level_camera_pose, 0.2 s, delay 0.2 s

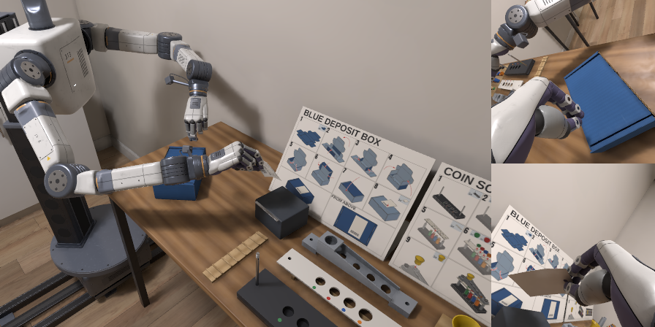R 31 569 786, 83 55 11, 53 -84 11, 0, tips 15 40 124, 23 51 125, 6 51 125, -10 43 56, -22 42 51. L -181 634 1046, 0 100 0, 8 0 100, 0, tips 15 -42 124, 24 -51 126, 7 -52 125, -10 -41 61, -21 -40 55. Base. Camera 1553, 0 58 81, 100 0 0
R508642447583555511553416511000t500500500i500500500m500500500r500500500l500500500 L455659512500600500508500600000t500500500i500500500m500500500r500500500l500500500 B500500500

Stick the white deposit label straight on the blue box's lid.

R508641449583555509554417511000t499508497i499495498m500496498l501499501 L455658512500600500508500600000t500497498i499503499m500502499
